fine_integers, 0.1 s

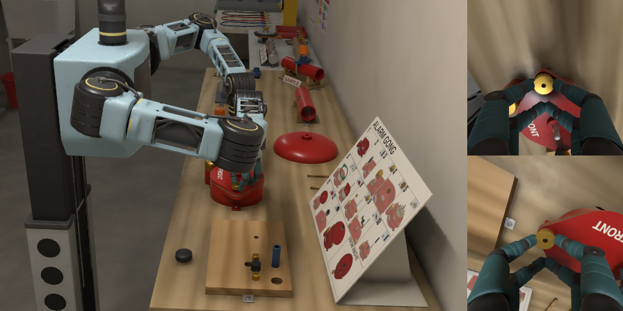R 366 55 80, 0 0 -100, -44 90 0, 19, tips 18 -17 130, 19 18 131, -19 5 126, -19 -5 126. L 345 212 79, 0 0 -100, 97 -24 0, 19, tips 18 16 130, 19 -20 131, -19 -5 126, -19 5 126. Base. Camera 340 -1209 733, 0 91 -41, 100 2 4
36559,5483,7995,7014,-30587,-36,1902,1819,-1695,13031,1857,1827,13069,-1857,472,12619,-1857,-506,12627,34466,21214,7935,-24724,-19373,13,1905,1844,1558,12977,1857,-1967,13082,-1857,-494,12591,-1857,487,12610,0,0,0

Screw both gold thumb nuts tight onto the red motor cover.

36705,4299,7951,-3735,-31160,-38,402,1831,983,11652,1857,-2331,10375,-1857,-1999,10824,-1857,2044,10838,33427,21712,7881,-29861,-9750,26,407,1847,-981,11623,1757,2232,10384,-1857,1966,10897,-1857,-1963,10818,-3,3,-2
